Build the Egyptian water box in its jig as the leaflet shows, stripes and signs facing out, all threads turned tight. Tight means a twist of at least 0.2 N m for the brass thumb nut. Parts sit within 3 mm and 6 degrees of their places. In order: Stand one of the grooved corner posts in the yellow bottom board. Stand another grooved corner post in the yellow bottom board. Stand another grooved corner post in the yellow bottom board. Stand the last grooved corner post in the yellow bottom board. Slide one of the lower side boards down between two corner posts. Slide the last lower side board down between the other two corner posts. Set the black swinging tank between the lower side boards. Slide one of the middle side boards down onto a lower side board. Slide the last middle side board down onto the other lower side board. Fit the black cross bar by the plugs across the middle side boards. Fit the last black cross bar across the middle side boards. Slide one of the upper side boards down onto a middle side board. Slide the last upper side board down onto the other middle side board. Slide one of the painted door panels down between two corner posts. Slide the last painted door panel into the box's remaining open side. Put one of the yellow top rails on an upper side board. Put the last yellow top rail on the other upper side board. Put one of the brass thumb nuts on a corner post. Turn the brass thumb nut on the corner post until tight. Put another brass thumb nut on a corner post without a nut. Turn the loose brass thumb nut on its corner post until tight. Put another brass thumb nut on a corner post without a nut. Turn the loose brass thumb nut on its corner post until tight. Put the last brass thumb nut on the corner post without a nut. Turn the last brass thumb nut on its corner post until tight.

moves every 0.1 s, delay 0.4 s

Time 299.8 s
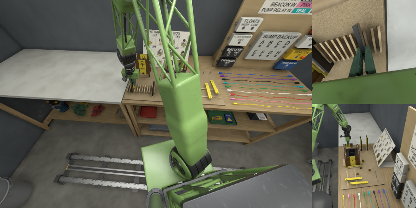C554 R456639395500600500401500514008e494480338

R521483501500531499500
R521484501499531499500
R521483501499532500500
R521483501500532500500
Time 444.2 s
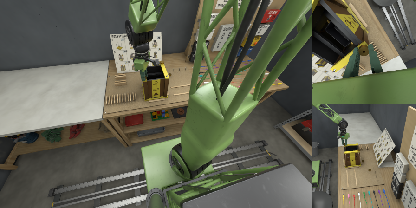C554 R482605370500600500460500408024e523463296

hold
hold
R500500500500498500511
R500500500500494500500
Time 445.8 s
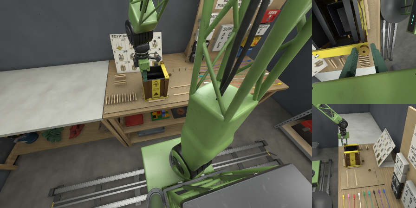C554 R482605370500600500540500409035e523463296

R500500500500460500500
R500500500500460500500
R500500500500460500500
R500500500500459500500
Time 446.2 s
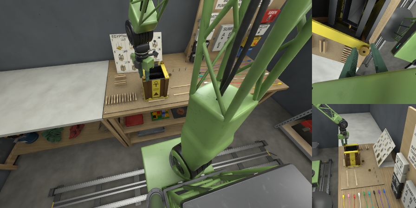C554 R482605370500600500586500448035e524463296

R500500500500459500500
R500500500500460500500
R500500500500460500500
R500500500500460500500
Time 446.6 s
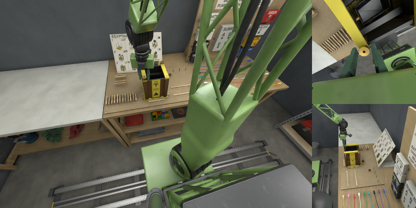C554 R482605370500600500600500507035e524463296

R500500500500460500500
R500500500500459500500
R500500500500459500500
R500500500500460500500
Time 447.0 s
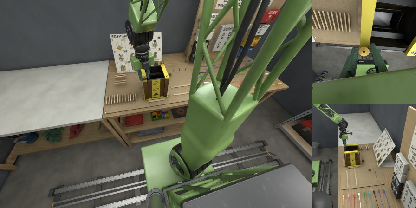C554 R482605370500600500578500562035e524463296

R500500500501460500500
R500500500501460500500
R501500500500460500500
R500500501500459500500
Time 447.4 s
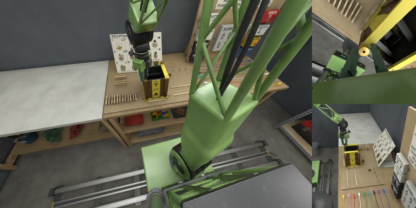C554 R482605369500600500528500596035e523463296

R500500500500459500500
R500500499500460499500
R500500500500460500500
R500500500500460500500
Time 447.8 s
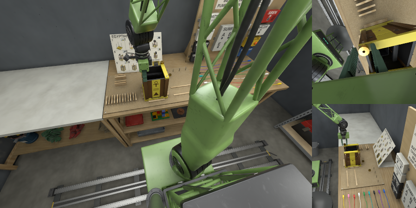C554 R482605370499600500468500595035e524463296

R500500500500460500500
R500500500500459500500
R500500500500460500500
R500500500500469500500
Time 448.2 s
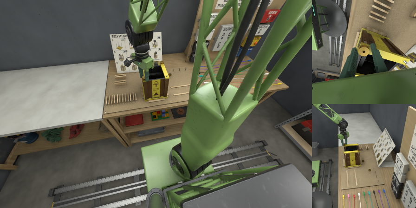C554 R482605370500600500420500560035e523463296

R500500500500480500479
R500500500500491500500
R500500500500501500500
R500500500500517500500
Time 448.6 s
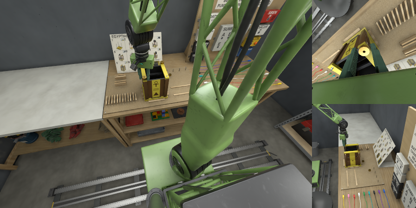C554 R482605370500600500400500508035e523463296

R500500500500533500500
R500500500500540500500
R500499500500541500500
R500499500500540500500
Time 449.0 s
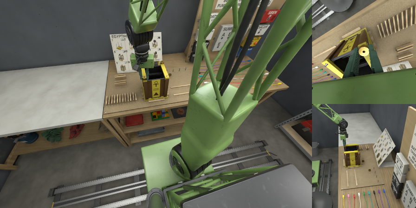C554 R482605369500600500401500510024e523463296

R500499500500540500500
R500499500500541500500
R500499500500541500500
R500499500500541500500
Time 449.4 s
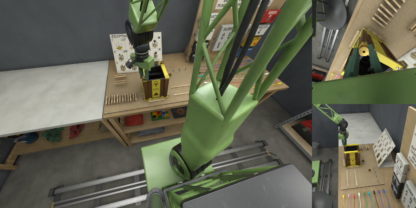C554 R482605369500600500424500565024e523463296

R500499500500541500500
R500499500500541500500
R500499500500540500500
R500499501500540500500
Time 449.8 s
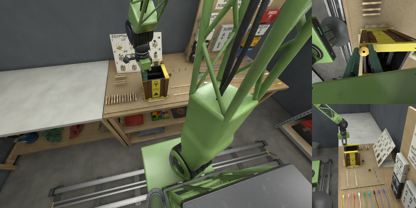C554 R482605369500600500475500597024e523463296

R500499501500541500500
R500499500500541500500
R500499500500541500500
R500499500500541500500
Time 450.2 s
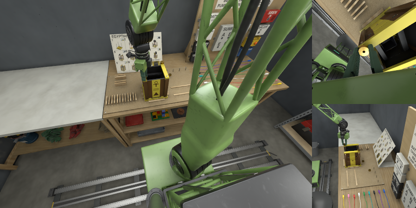C554 R482605370500600500535500594024e524463296

R500499500500540500500
R500499500500540500500
R500499500500541500500
R501499500500539500500
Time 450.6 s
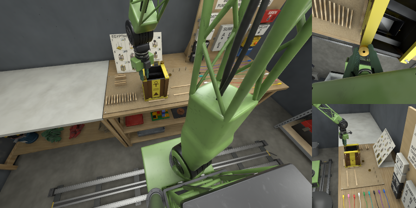C554 R482605370500600500583500556024e523463296

R501499500500529500500
R500499500500519500500
R500499500500509500500
hold
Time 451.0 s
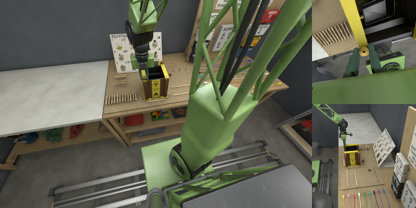C554 R482605370500600500600500499024e524463296

hold
hold
hold
hold
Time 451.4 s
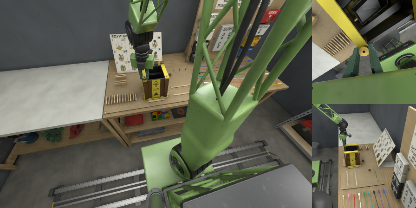C554 R482605369500600500598500482024e523463296

R500498501
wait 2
R500498500500502500500
R500498500500508500500
R500498500500516500500
R501498500500528500500
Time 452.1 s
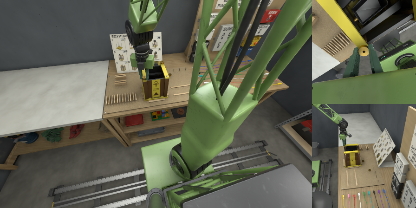C554 R482605370500600500598500482024e523463296

R501498500500537500500
R500498500500541500500
R500499500500542500500
R500499500500540500500
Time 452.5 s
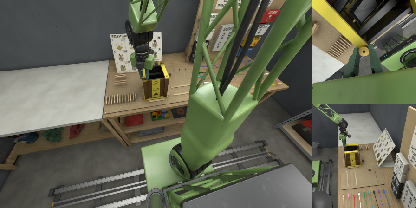C554 R482605370500600500591500459024e524463296

R500498500500530500500
R500498500500520500500
R500498500500511500500
hold
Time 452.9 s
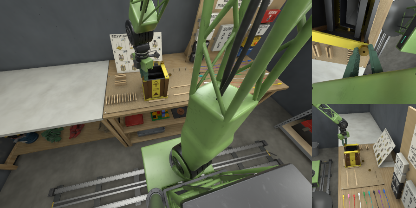C554 R482605370500600500552500415024e524463296

hold
R500499500500501500510
hold
hold
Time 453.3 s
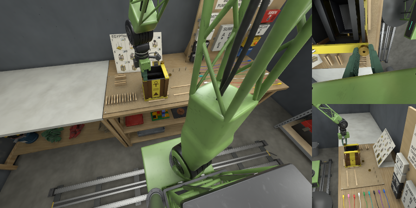C554 R482605370500600500537500407025e524463296

hold
R501499500
R501491500
R500481500
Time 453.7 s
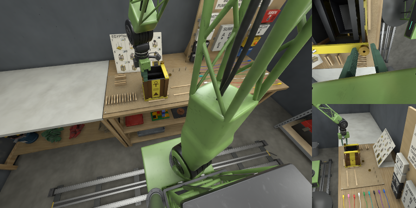C554 R481605370500600500536500407035e524463296

R502468503500497500500
R506460508500492500504
R513465518500482500500
R519478526500473500500
R521494532500469499500
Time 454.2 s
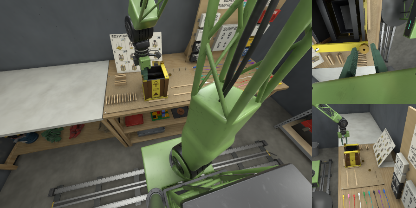C554 R482599370500600500537500407035e527462291

R522503532500468499500
R522509532500467500500
R523509532500468500500
R523508531500468499500
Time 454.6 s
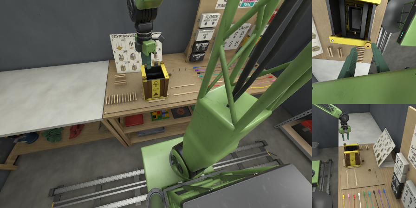C554 R488586378499600500563501422039e529462290

R522509532501468499500
R522509532501468500500
R522509532501468500500
R522510531500468499500
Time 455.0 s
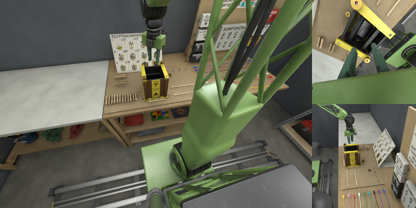C554 R498589392499600500592500461039e528463302

R523508531500468499500
R523508531500468500500
R522509532501468500500
R522509531501468500500
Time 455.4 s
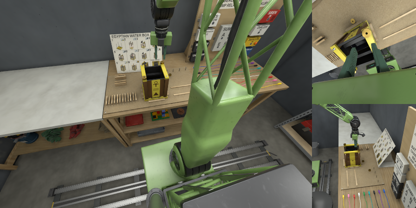C554 R507593406499600500600501508039e529466314

R522510531501468500500
R523515531500468499500
R521523531500469499500
R518536527501473500500
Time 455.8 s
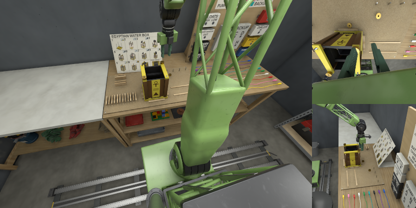C554 R517597419500600500585500553039e531469326

R514546520501480500500
R508552511500488500500
R503554506500494500500
R501553501
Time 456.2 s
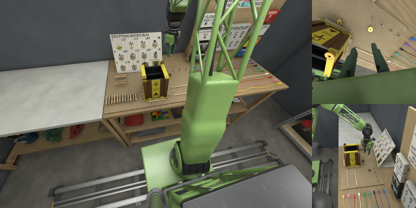C554 R527605433500600499551501586039e533475341

R501549500
R500537500
R500524500501500500500
R500512499
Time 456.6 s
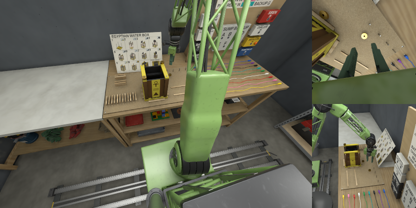C554 R530628437500600499537501593039e534484358

hold
hold
hold
hold
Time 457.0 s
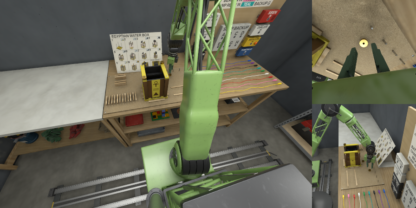C554 R530642437500600500537500593039e533488365

hold
hold
R500501500
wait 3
R500505500
R500511500
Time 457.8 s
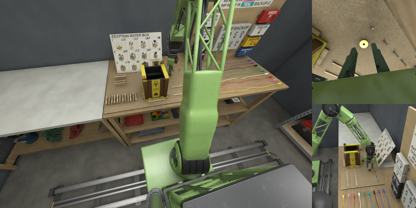C554 R530643437500600500537500593039e533488366

R500517500
R500520500
R500517500
R500512500
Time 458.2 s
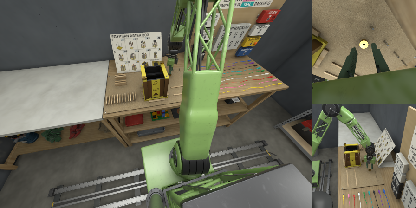C554 R530645437500600500537500593039e533489367

R500506500
hold
hold
R500499500500500500475
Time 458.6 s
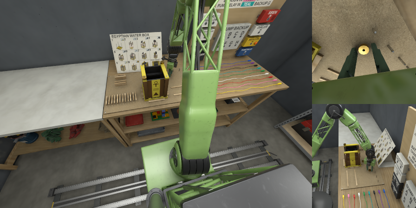C554 R530652437500600500537500593039e533493372

hold
hold
hold
hold
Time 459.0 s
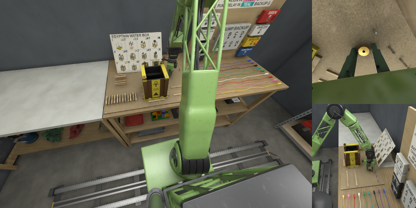C554 R530652437500600500537500593036e533493373

hold
hold
hold
R500492500
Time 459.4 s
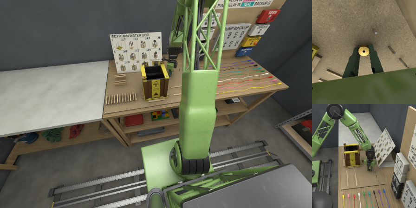C554 R530652437500600500537500593025e533493373

R500482500
R499469499500499500500
R497459499500497500500
R494451496500494500500
R490449493500490500500
R483452490500483500500
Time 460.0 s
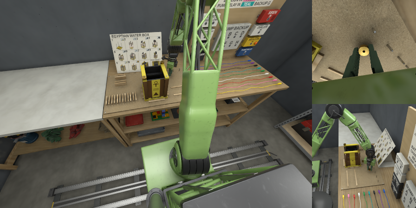C554 R530647437500600500536500593025e533490367

R478455486500478500500
R474461484499474500500
R472466482499471500500
R471470482500469500500
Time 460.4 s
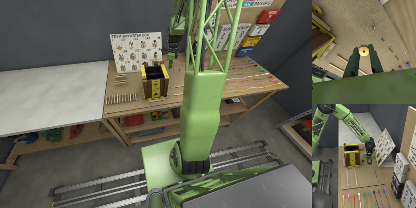C554 R526626435500600500525500597025e532480351

R470472481500469500500
R470473481500470500500
R470473482499470500500
R471472481499469500500
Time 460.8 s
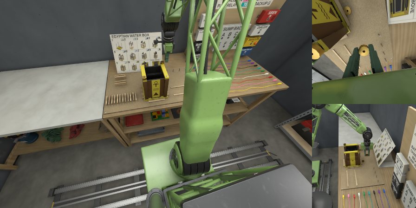C554 R515610428500600500484500599025e527474337

R470473482500469501500
R470473481500470501500
R471473481500470500500
R471475482500470500500
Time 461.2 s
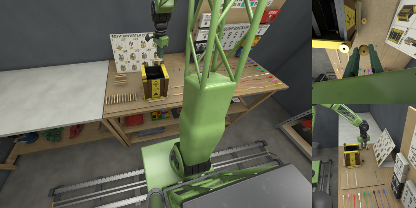C554 R502598420501600500442500581025e524469325

R471479482499470500500
R471494482499470500500
R473512484500472501500
R481529488500481501500
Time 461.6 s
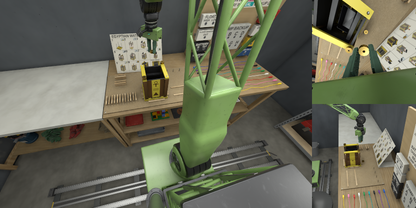C554 R489586412500600501411500546025e522467315

R490538494500490500500
R496535498
R499523499
R501510500500500501500
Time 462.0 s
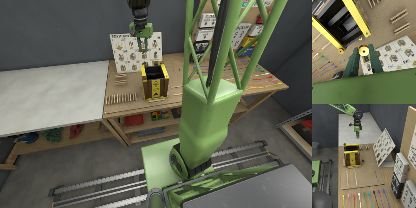C554 R477586405500600501400500506025e518467313

hold
hold
hold
hold
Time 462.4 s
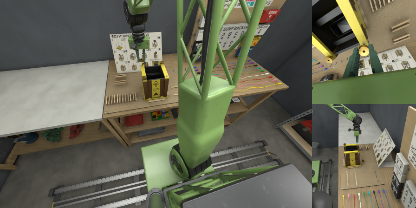C554 R476599403500600500400500500025e516468318

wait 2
R499504499
R499508498
R499509499
R500507500
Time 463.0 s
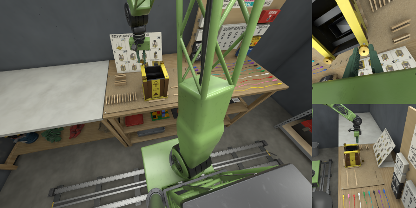C554 R476599404500600500400500500025e516468318

R500507500
R500506500500501500500
R500503500500508500500
R500501500500517500500
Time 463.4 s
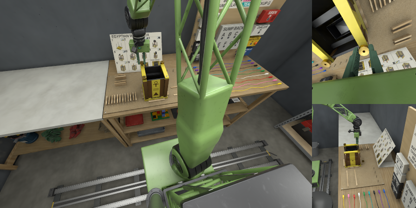C554 R475603403500600500400500500025e515469320

R500501500500527500500
R500501500500536500500
R500501500500541500500
R500501500500542500500
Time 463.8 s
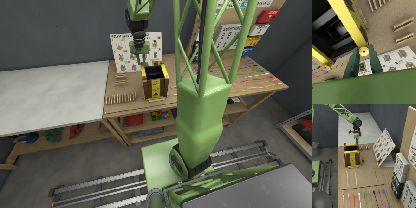C554 R475604403500600500401500513024e514469321

R500501500500541500500
R500501500500541500500
R500501500500542500500
R500501500500542500500
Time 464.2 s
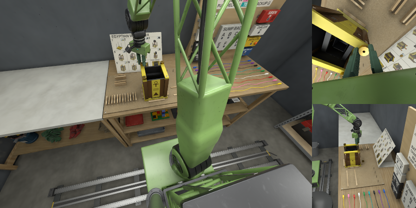C554 R476604403500600500423500564024e514469321

R500501500500541500500
R500501500500541500500
R500501500500542500500
R500501500500542500500
